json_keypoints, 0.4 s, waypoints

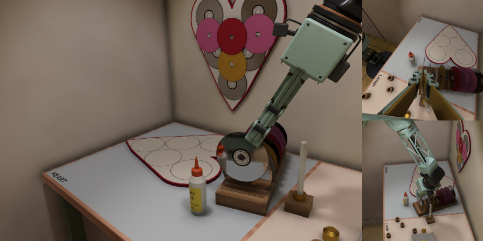R 693 -50 180, -16 47 -87, 96 27 -3, 0. Camera 192 -330 411, 67 67 -32, 69 -72 -6
{"arm": {"points": [712.6, -106.4, 283.9, 683.7, -53.1, 179.9, 702.9, -47.6, 179.3]}}

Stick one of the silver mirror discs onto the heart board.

{"arm": {"points": [718.6, -33.0, 288.4, 691.6, 35.8, 193.4, 711.0, 34.2, 188.8]}}
